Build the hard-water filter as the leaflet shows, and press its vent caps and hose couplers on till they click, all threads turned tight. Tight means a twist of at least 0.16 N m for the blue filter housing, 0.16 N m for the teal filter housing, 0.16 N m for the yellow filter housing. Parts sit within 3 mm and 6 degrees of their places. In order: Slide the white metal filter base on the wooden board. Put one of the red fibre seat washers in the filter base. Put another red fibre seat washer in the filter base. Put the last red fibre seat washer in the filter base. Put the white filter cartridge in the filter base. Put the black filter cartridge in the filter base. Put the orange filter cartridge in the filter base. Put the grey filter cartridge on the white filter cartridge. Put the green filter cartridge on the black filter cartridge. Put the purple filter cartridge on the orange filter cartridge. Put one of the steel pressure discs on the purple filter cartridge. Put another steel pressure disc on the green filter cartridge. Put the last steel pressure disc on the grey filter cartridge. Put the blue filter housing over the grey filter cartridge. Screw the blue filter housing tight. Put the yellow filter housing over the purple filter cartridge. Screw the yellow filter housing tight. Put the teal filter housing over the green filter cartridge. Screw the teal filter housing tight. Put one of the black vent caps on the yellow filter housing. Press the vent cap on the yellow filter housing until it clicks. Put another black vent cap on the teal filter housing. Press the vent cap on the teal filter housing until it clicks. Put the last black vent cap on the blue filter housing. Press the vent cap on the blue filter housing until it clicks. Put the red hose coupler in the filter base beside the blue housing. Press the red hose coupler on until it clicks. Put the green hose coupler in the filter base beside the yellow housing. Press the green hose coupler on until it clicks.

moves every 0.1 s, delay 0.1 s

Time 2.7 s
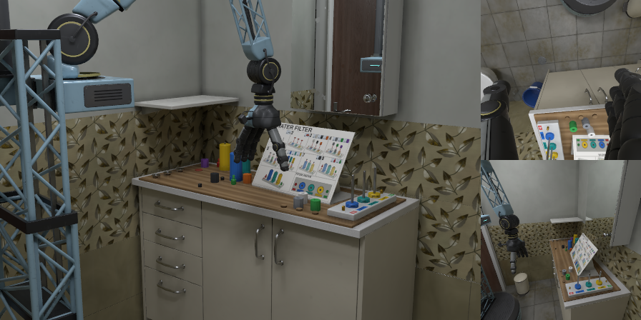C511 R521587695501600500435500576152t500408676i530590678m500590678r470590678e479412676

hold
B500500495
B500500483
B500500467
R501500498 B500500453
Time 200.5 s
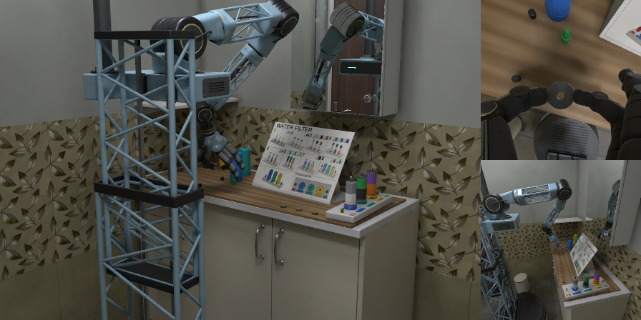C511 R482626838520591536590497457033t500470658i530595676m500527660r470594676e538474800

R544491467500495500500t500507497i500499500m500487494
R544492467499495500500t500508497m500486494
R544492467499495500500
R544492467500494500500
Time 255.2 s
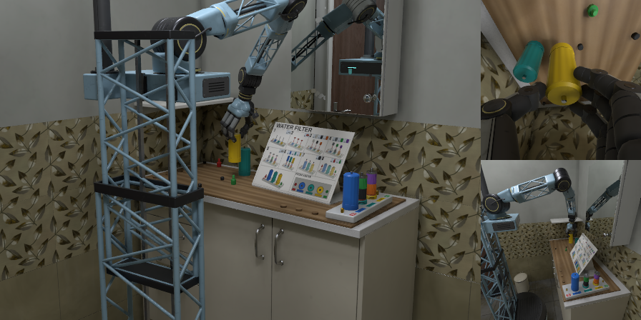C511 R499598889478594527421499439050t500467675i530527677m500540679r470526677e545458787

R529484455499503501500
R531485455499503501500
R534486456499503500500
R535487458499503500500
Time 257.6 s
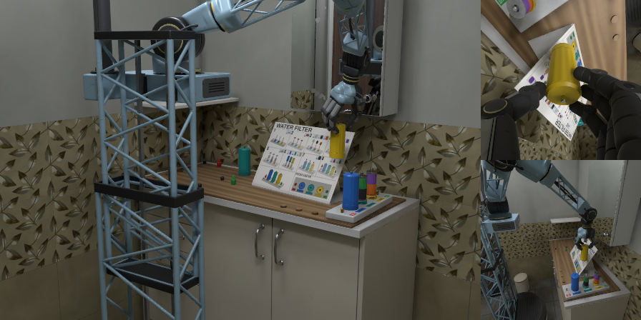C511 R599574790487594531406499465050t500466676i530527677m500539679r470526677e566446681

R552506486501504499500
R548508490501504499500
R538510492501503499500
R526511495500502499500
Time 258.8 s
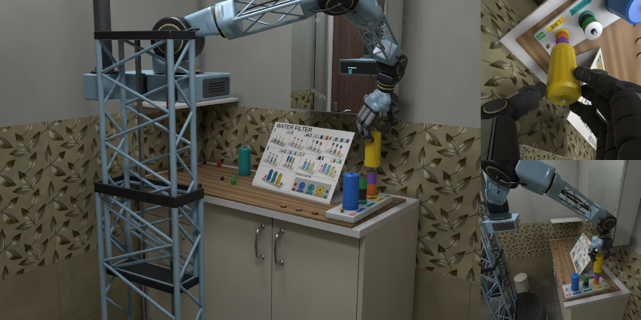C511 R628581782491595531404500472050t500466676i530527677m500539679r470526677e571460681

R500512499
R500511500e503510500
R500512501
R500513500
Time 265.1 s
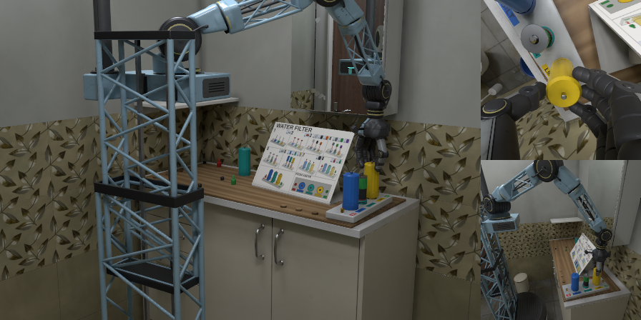C511 R627609782500600500474500597049t500467675i530525677m500540678r470525676e569453734

R497500499499552500500
R497500500499552500500
R497500500499552500500
R498500500499551500500
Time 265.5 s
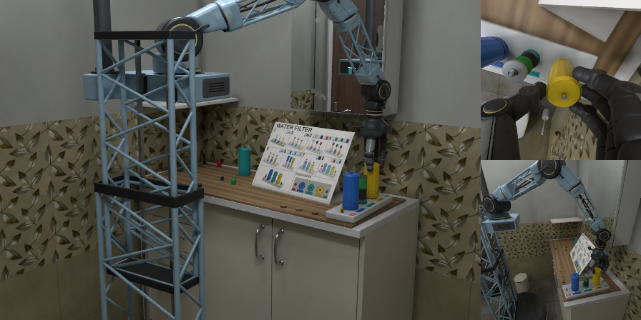C511 R627610782500600501549499587049t500467675i530525677m500540678r470525676e565450744

R498500500499551500500
R498500501499552501500
R498500501499552501500
R499500501499552500500
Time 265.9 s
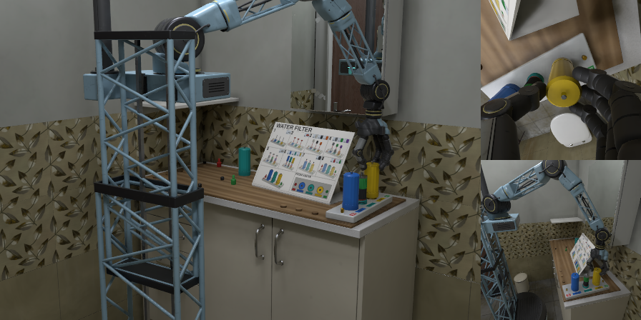C511 R626610783500600501596500530049t500467675i530525677m500540678r470525676e561449755

R499500501499551500500
R499500501499551501500e491504521
R500500501500552501500
R500500501500552500500
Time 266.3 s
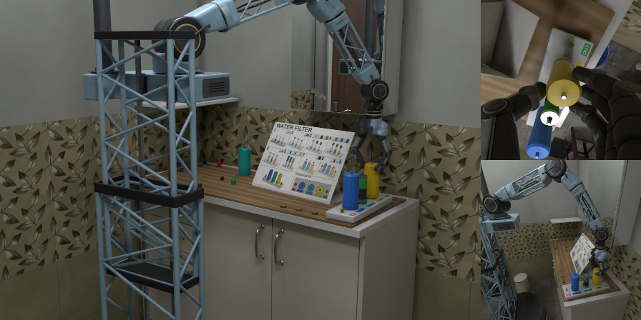C511 R626610784500600500590500456049t500467675i530525677m500540678r470525676e557450765

R500500501499552500500
R501500501499551501500
R501500500500551501500
R501500500500551500500
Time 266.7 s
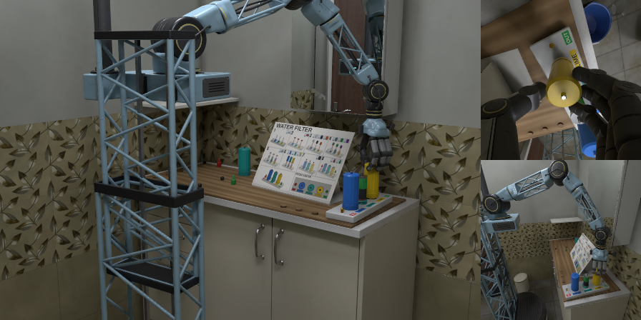C511 R627610785500600500534500406049t500467675i530525677m500539678r470525676e552453775

R501500500499551500500
R501500499499550500500
R501500499500548500500
R501500499500547500500
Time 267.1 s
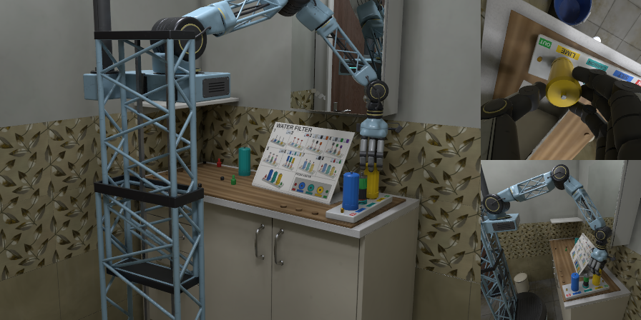C511 R627610785500600500461500408049t500467675i530525677m500539678r470525676e547457784

R501500499500547500500i500497498
R501500498499547500500e487517522
R501500498499542500500e483523527
R501500498499535500500
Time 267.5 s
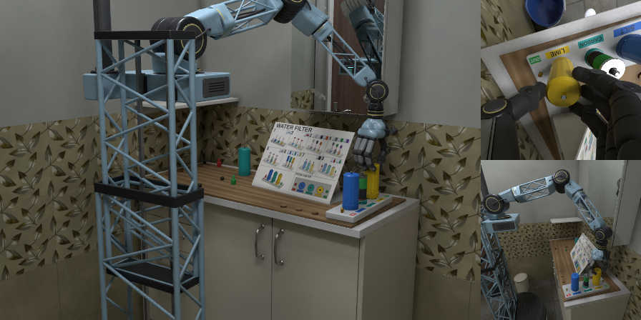C511 R628610784500600500412500453049t500467675i530525676m500539678r470525676e543462791

R500500499500523500500
hold
hold
R500499500t500514496m500482497
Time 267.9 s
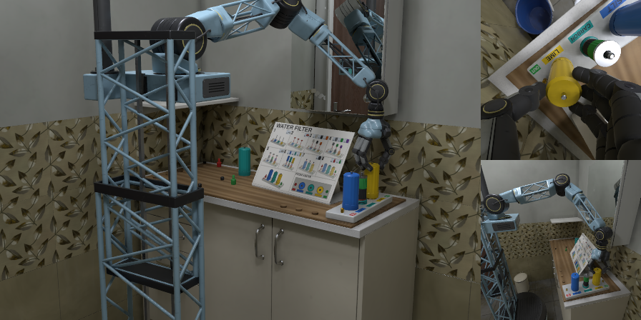C511 R628610784500600500402500479049t500467675i530525676m500539678r470525676e540467796

R500498499t500507499i500499500m500492499r500499500
R500498499500500500500t500499500i500501500m500500501r500501500e497501503
R500499499500498500500m500501500
R498499499500487500500i500501500r500501500
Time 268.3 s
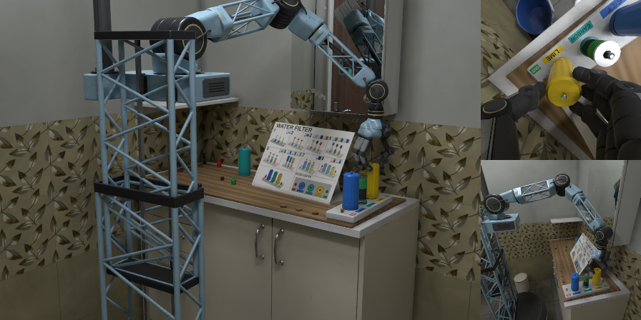C511 R628610784500600500402500479052t500466676i530526676m500541679r470526677e539467796

R497500499500473500500t500499500i500501500m500501499r500501500
R496501499500462500500t500499500i500502500m500502500r500502500e515477476
R496501499500456500500t500495499i500507500m500505499r500508500e521472466
R498499499501453500500t500492500i500513502m500508500r500514501e518478470
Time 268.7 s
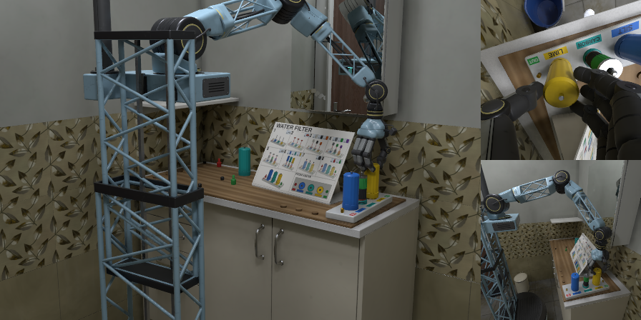C511 R627610784500600500419500441057t500462676i530527676m500542679r470528677e542463792

R498500499501451500500t500492499i500513501m500505499r500513501
R499500501500451500500t500494500i500509501m500502500
R500499501500451500500t500498500m500499500
R501500500500451500500t500501500m500498500
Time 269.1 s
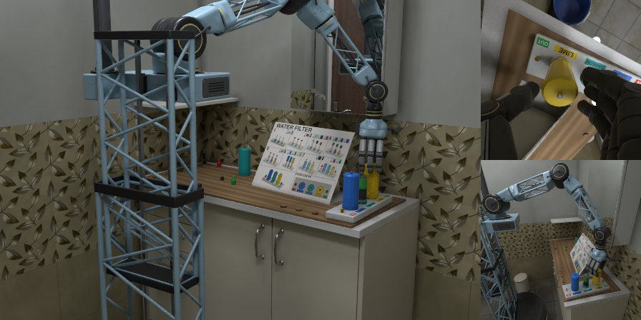C511 R627610783500600500478500402071t500454676i530541677m500548678r470541678e548456782

R501500499501450500500m500497500
R501499500501449500500i500501500m500497500r500501500
R500499500500447501500m500497500
R500500500500446501500
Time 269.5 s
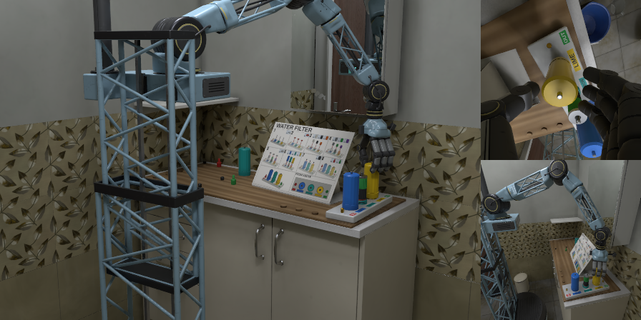C511 R627610783500600500551500414067t500454676i530542678m500545678r470542678e553452773

R500500501501447500500m500498500
R500499500501447500500
R500499500501446500500
R500500501501446500500
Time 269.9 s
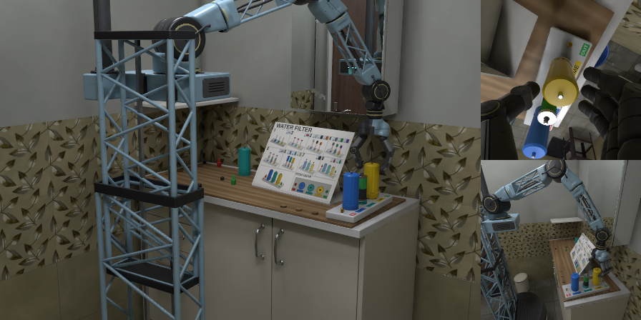C511 R627610783500600500597500476065t500455676i530542678m500543678r470542678e558450764

R500500500500447500500
R500500500500447500500
R499500500500446501500
R499500500501446501500
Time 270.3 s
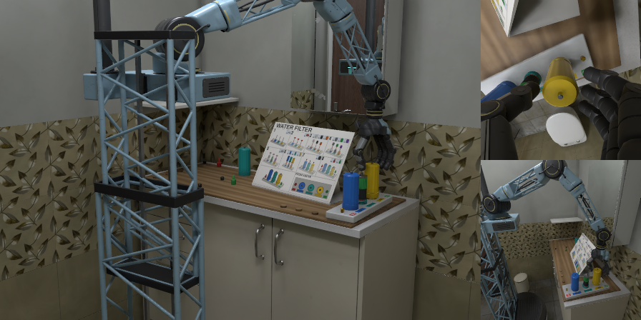C511 R627610784501600500585500552065t500455676i530542678m500543678r470542678e562450754

R500500500501446500500e511503471
R500500500501447500500
R499500500500447500500
R499500500500447500500
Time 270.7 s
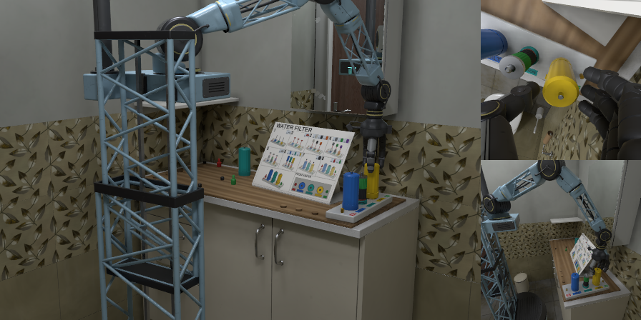C511 R627610784500600500522500598065t500455676i530542678m500543678r470542678e567451742

R499500501501447500500
R500500500501449500500
R500500499500450500500
R499500500500451500500
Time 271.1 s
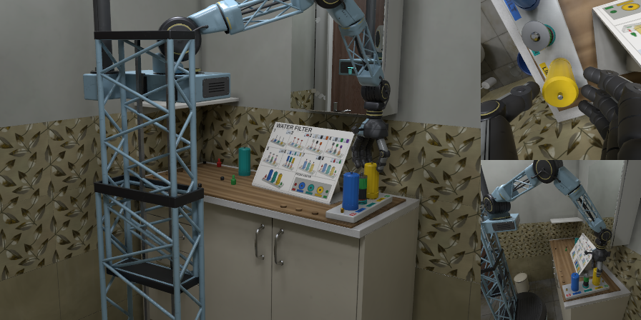C511 R627610783500600500448500585065t500455676i530542678m500543678r470542678e570454733

R499499500500451500500
R500500499501451500500
R500500499501451500500e509517469
R499500500500451500500e511528456
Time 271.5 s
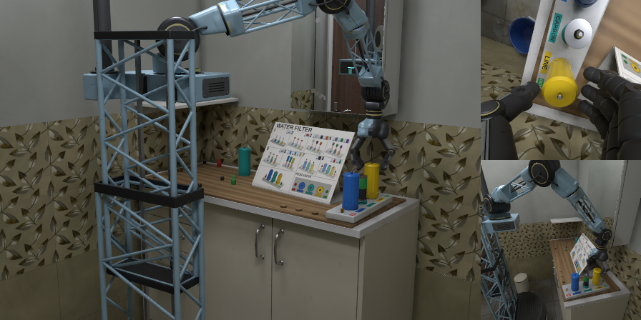C511 R627610783500600500404500529065t500455676i530542678m500543678r470542678e573458724

R499500500500451500500e512541447
R501500499501452500500e510549446
R502500499501454500500e506550452
R501500500501460500500e503537470
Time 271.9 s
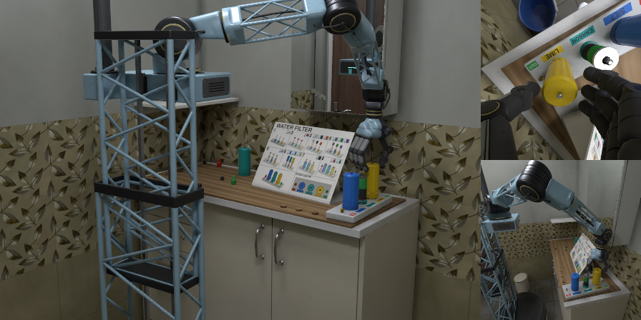C511 R627610783500600500409500459065t500455676i530542678m500543678r470542678e577473704

R500501501500471500500
R499500501500485500500
hold
hold
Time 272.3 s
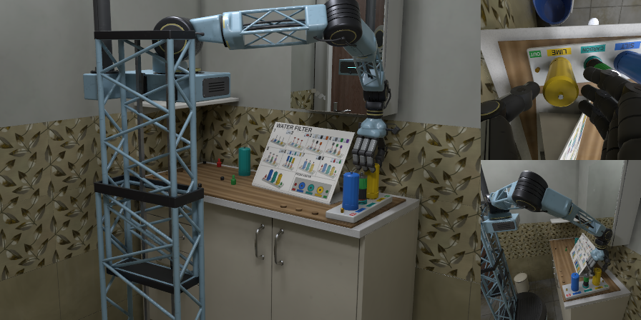C511 R627610783500600500429500429065t500455676i530542678m500543678r470542678e578482696

hold
R500501501t500503501i500498501m500497500r500498501
Rt500506501i500494501m500494500r500494501
R500501501t500509500i500491500m500491500r500491500
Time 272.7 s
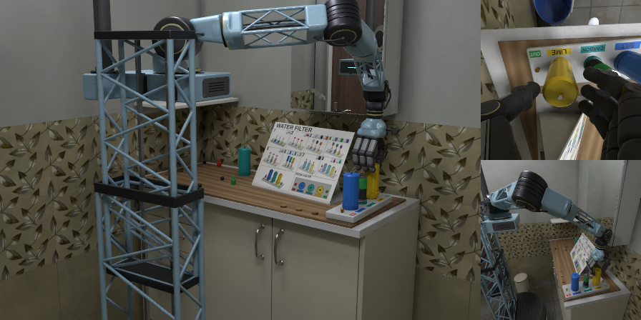C511 R627610783500600500429500430062t500456676i530541678m500541678r470541678e578482696

R500501501t500511500i500495500m500494500r500495500e500503499
R501500502t500506500i500495500m500499500r500495500e500504499
Rt500501500i500499500m500498500r500499500
Rt500506498i500497499m500493499r500497499
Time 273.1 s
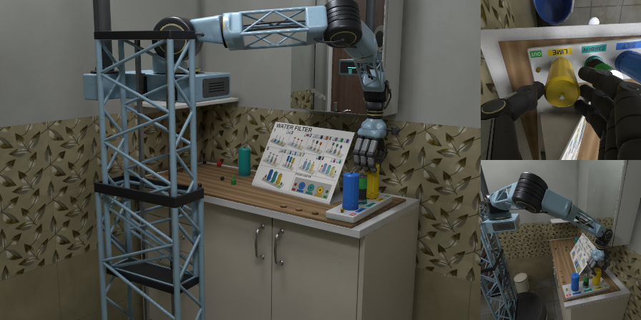C511 R627610784500600500429500430053t500463676i530534678m500539679r470534678e578483696

R500500501500502499500t500513496i500494498m500488497r500494498
R500500501500513500500t500518495i500492498m500486497r500492498
R500500500500525500500t500516495
R500501499500537500500t500517495i500494499m500483497r500494499e499475520
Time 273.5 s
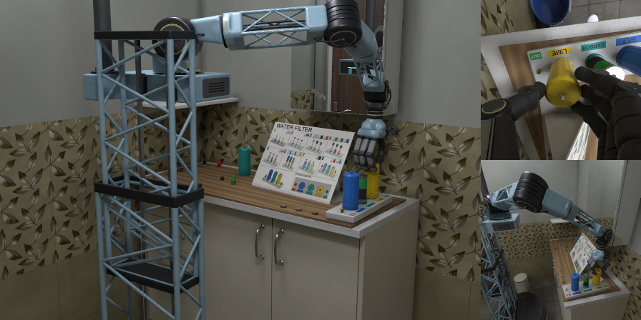C511 R628610784500600500421500439050t500466675i530527676m500539678r470528676e578483697

R499501498500545500500m500482497e495453538
R499501498500548500500m500481497r500496500e492448550
R499500498499548500500t500517496r500497500e490458547
R499500498499548500500
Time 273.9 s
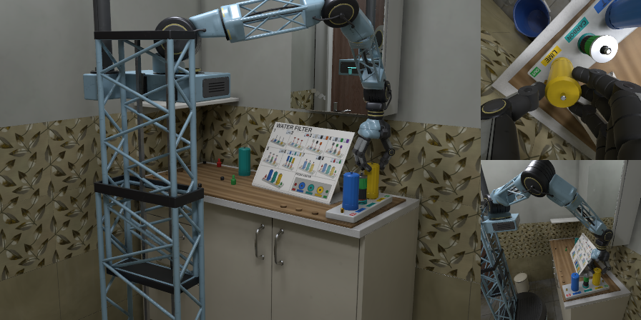C511 R628610783500600501400500499049t500466675i530524676m500539678r470524676e576468710

R499500497499548500500
R499501497500548500500
R498501498499548500500
R498501498499549500500
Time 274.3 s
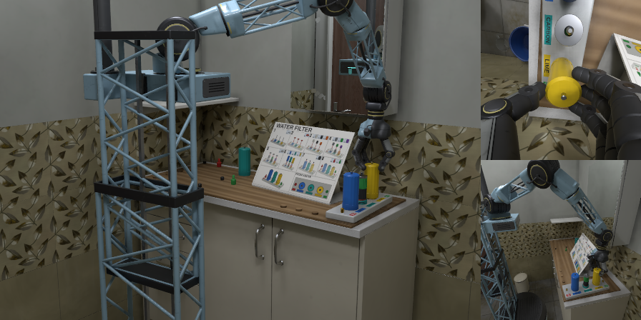C511 R628610783500600501423499564049t500467676i530524676m500539679r470525677e573459722

R497501498499549500500
R497501498499549500500
R497501498499550500500t500515496i500499500m500481496r500498499
R497501499499551500500t500514496e492492523
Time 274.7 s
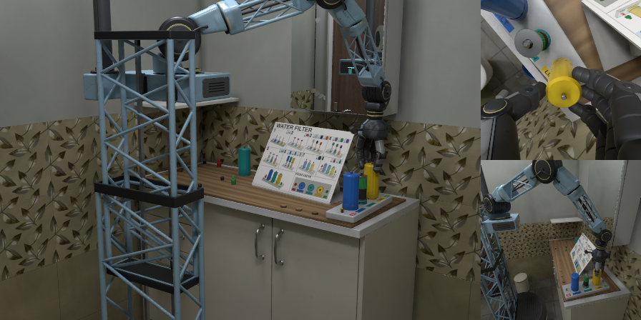C511 R627610782500600501485499599049t500467676i530524676m500540679r470525677e571454731

R497501499499552500500m500482496
R497501499499552500500m500481496
R497501500499552501500r500497499
R497501500499551501500
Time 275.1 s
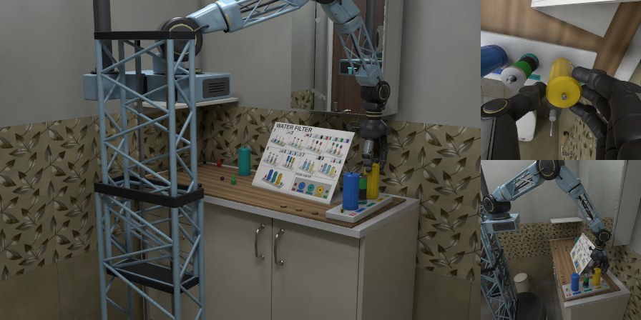C511 R626610783501600501558499582050t500467676i530525676m500540679r470525677e567451740

R498501500499551501500
R498501500499552501500
R498501501498552501500t500515496i500498500m500480496
R499501501498551501500
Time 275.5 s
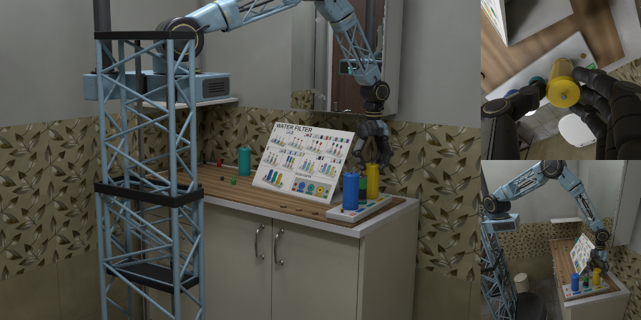C511 R626610783501600501598499519050t500467676i530525676m500540679r470525676e563449751

R499501501499551501500e491502523
R499501500499552500500
R500501500499552501500
R500501500500552501500t500514496m500481496
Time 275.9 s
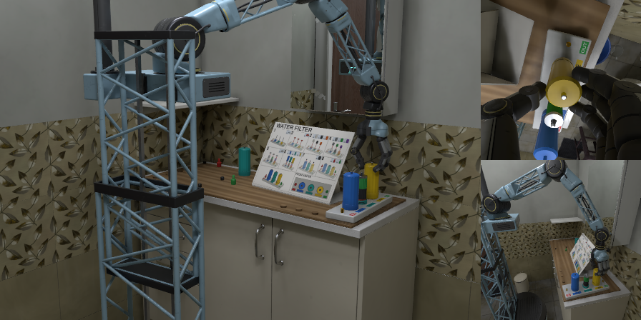C511 R626610784501600500584499446050t500467676i530524677m500540679r470525676e558450762

R500501500500552501500
R500501500499552500500
R500501500499551501500
R501501499500551501500
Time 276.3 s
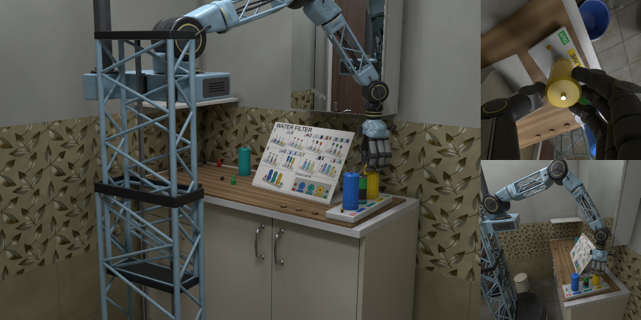C511 R627611785501600500524500403050t500466676i530524676m500539678r470525676e554452772

R501501499500552500500
R501501499500551500500
R501501499500550500500
R501501498500547500500
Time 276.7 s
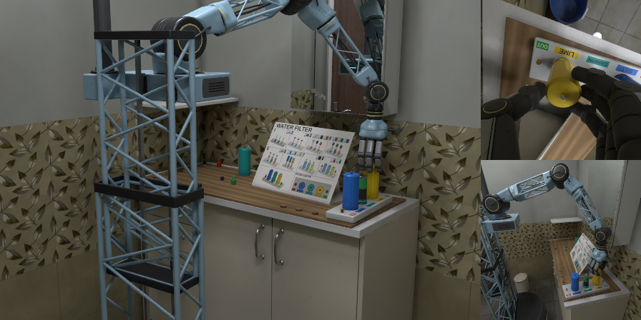C511 R628611784500600500451500413050t500466676i530524676m500539678r470525676e549456781

R501501498499540500500
R500501499499530500500
R500501499500516500500
hold
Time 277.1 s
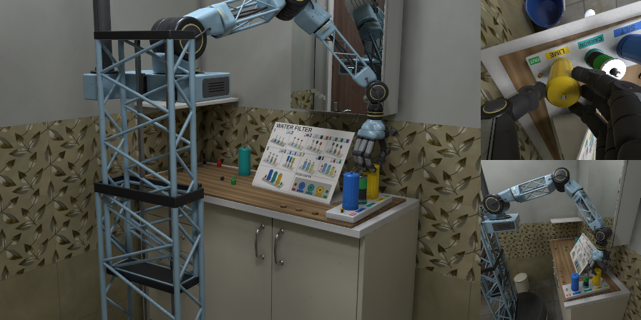C511 R628611784500600500414500450050t500466676i530524677m500539678r470525676e546460787

hold
R500500500t500514496m500483497
R500499500t500506499m500492499r500499500
Rt500499500i500501500m500500501r500501500
R499499499500498500500m500501500
R498500499500487500500t500499500i500501500r500501500
